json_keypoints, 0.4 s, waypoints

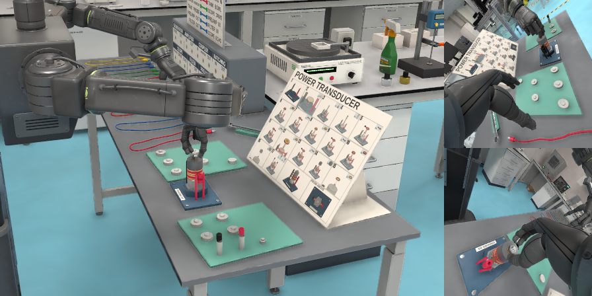R 422 -36 130, -1 1 -100, -49 87 1, 26, tips 13 20 104, 20 59 106, 5 59 105, -8 34 55, -18 33 50. L 443 259 184, 0 -1 -100, -54 84 -1, 76, tips 13 5 105, 20 -83 105, 5 -84 105, -8 -34 56, -17 -33 50. Base. Camera 9 -1325 753, 32 85 -41, 94 -35 2
{"right": {"points": [422.8, -36.5, 250.4, 433.2, -55.9, 130.2, 410.3, -15.5, 130.6], "thumb": [12.5, 19.7, 104.1], "index": [20.0, 58.7, 105.6], "middle": [4.8, 58.9, 105.0], "ring": [-8.2, 34.0, 55.2], "little": [-17.6, 32.6, 49.7]}, "left": {"points": [442.4, 259.3, 303.6, 416.8, 298.8, 183.2, 468.9, 218.2, 184.0], "thumb": [13.0, 5.0, 104.9], "index": [20.5, -83.2, 105.3], "middle": [5.4, -83.7, 105.2], "ring": [-7.9, -34.0, 55.6], "little": [-17.4, -32.7, 50.3]}, "base": [0.0, 0.0, 0.000]}

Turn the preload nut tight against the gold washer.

{"right": {"points": [421.6, -37.9, 242.6, 430.8, -56.9, 122.2, 410.6, -14.9, 123.0], "thumb": [12.3, 19.6, 104.1], "ring": [-8.3, 34.2, 54.9], "little": [-18.2, 33.3, 48.9]}, "left": {"points": [442.5, 259.5, 303.5, 416.9, 298.8, 183.1, 468.8, 218.7, 183.8], "thumb": [13.0, 5.1, 104.9], "index": [20.4, -83.4, 105.3], "middle": [5.4, -83.9, 105.1], "little": [-17.2, -32.7, 50.4]}}
